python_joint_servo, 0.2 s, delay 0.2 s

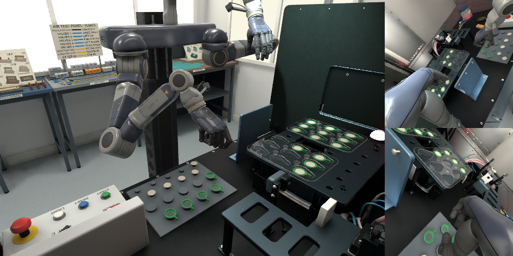R joints 38 48 -59 119 35 -99 28, 455 -117 930, 1 0 -100, 95 30 1, 19, tips 17 23 106, 17 71 107, 6 43 74, -10 40 66, -21 40 59. L joints 75 103 -28 116 117 -103 31, 310 211 1175, 0 0 -100, -89 47 0, 96, tips 15 12 123, 21 -106 124, 4 -106 125, -13 -107 122, -28 -104 102. Torso joints 520. Base. Camera 937 -563 1323, -72 54 -44, 60 80 0
right.servo_j([0.667, 0.837, -1.032, 2.072, 0.611, -1.731, 0.494])
right.gripper.move(0.019)
right.move_thumb(0.017, 0.023, 0.106)
right.move_index(0.017, 0.071, 0.107)
right.move_middle(0.006, 0.043, 0.074)
right.move_ring(-0.010, 0.040, 0.066)
right.move_little(-0.021, 0.040, 0.059)
left.servo_j([1.302, 1.797, -0.482, 2.021, 2.042, -1.795, 0.536])
left.gripper.move(0.096)
left.move_thumb(0.015, 0.012, 0.123)
left.move_index(0.021, -0.106, 0.124)
left.move_middle(0.004, -0.106, 0.125)
left.move_ring(-0.013, -0.107, 0.122)
left.move_little(-0.028, -0.104, 0.102)
torso.move(0.520)
base.move(0.000, 0.000, 0.000)

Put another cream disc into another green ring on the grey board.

right.servo_j([0.997, 0.513, -1.399, 2.282, 0.331, -1.691, 0.451])
right.gripper.move(0.020)
right.move_middle(0.007, 0.043, 0.074)
left.servo_j([1.301, 1.797, -0.484, 2.022, 2.040, -1.794, 0.535])
